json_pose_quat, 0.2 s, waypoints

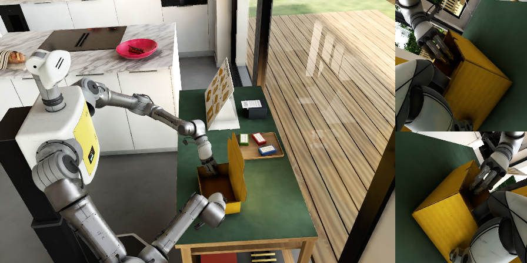R 615 -107 852, 42 21 -88, -10 98 18, 4, tips 17 42 132, 25 62 134, 6 62 134, -11 47 61. L 611 131 853, 42 -21 -88, 8 98 -19, 7, tips 17 -39 133, 26 -63 134, 6 -61 133, -11 -47 60. Base. Camera 469 -966 1967, 5 79 -61, 99 -11 -5
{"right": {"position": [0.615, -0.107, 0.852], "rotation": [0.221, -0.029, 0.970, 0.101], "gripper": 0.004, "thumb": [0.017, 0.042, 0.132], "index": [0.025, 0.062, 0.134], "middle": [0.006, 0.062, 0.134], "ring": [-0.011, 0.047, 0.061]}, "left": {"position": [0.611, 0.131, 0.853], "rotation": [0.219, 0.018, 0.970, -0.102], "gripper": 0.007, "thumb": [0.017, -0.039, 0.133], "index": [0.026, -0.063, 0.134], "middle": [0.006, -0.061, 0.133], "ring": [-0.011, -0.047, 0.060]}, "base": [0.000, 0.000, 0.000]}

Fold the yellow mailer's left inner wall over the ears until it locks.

{"right": {"position": [0.614, -0.107, 0.846], "rotation": [0.216, -0.027, 0.970, 0.103], "gripper": 0.000, "thumb": [0.020, 0.075, 0.115], "index": [0.023, 0.048, 0.128], "middle": [0.005, 0.047, 0.126], "ring": [-0.011, 0.046, 0.061]}, "left": {"position": [0.610, 0.131, 0.841], "rotation": [0.215, 0.017, 0.971, -0.100], "gripper": 0.000, "thumb": [0.012, -0.044, 0.131], "index": [0.025, -0.062, 0.134], "middle": [0.006, -0.059, 0.132], "ring": [-0.011, -0.046, 0.061]}}
